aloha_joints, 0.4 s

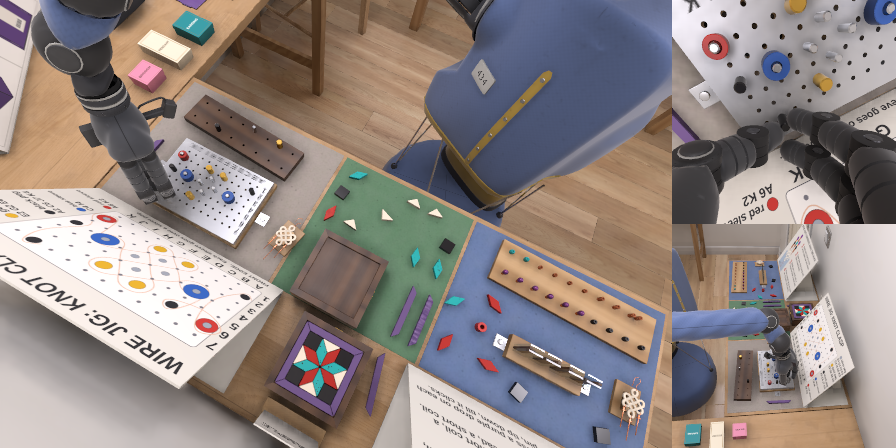R joints 131 28 -126 90 -58 34 63, 879 -132 53, 14 21 -97, -5 98 21, 0, tips 0 -12 177, 15 12 179, -15 8 177. Torso joints 325. Base. Camera 757 255 634, -22 -26 -94, -86 50 6
[2.284, 0.486, -2.191, 1.577, -1.018, 0.592, 1.108, 0.00, 0.000, -0.012, 0.177, 0.015, 0.012, 0.179, -0.015, 0.008, 0.177, 0.325, 0.000, 0.000, 0.000]

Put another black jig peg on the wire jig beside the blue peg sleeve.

[2.281, 0.488, -2.190, 1.579, -1.016, 0.588, 1.109, 0.00, 0.000, -0.012, 0.177, 0.015, 0.011, 0.179, -0.015, 0.008, 0.177, 0.325, 0.000, 0.000, 0.000]
